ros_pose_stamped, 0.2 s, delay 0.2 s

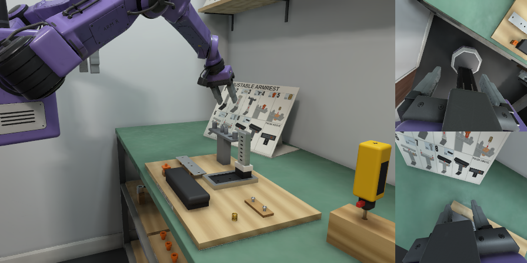R 707 -147 232, 49 3 -87, 35 -92 17, 47. L 320 140 339, 0 0 -100, 0 -100 0, 94. Base. Camera -57 -896 380, 62 74 -24, 77 -64 0
right_pose: {position: {x: 0.7072, y: -0.1468, z: 0.2318}, orientation: {x: 0.947, y: 0.196, z: 0.253, w: 0.037}}
right_gripper: {position: 0.0469}
left_pose: {position: {x: 0.3198, y: 0.1397, z: 0.3391}, orientation: {x: 1.000, y: 0.001, z: 0.001, w: 0.000}}
left_gripper: {position: 0.0940}
base: {forward: 0.0000, left: 0.0000, turn_left: 0.000}

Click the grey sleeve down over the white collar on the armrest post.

right_pose: {position: {x: 0.6681, y: -0.1816, z: 0.2192}, orientation: {x: 0.895, y: 0.437, z: 0.073, w: 0.047}}
left_pose: {position: {x: 0.3199, y: 0.1394, z: 0.3392}, orientation: {x: 1.000, y: 0.001, z: 0.000, w: 0.000}}
base: {forward: 0.0001, left: 0.0000, turn_left: 0.000}
